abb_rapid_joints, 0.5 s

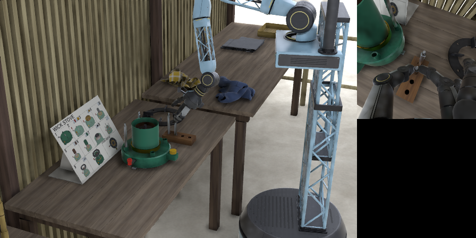R joints 10 72 20 121 10 -51 63, 665 106 133, 62 8 -78, 13 -99 0, 7, tips 0 -17 175, 30 115 165, 0 14 177, -30 112 168. Torso joints 812. Base. Camera 246 2767 1420, 14 -89 -43, -99 -15 0
MoveAbsJ [9.8,72.4,19.9,121.3,10.5,-51.3,62.9], vmax, fine, tool0;
g_MoveTo 7.0;
Set_thumb [0.0,-16.8,174.7];
Set_index [30.3,114.7,164.7];
Set_middle [0.0,13.5,177.3];
Set_ring [-30.3,111.7,167.6];
Set_torso [811.9];
Set_base [0.0,0.0,0.0];

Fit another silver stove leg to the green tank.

MoveAbsJ [9.9,71.2,20.2,122.3,10.9,-51.1,62.8], vmax, fine, tool0;
g_MoveTo 0.0;
Set_thumb [0.0,3.6,165.2];
Set_index [30.3,99.7,174.3];
Set_middle [0.0,-19.1,159.6];
Set_ring [-30.3,103.3,172.6];
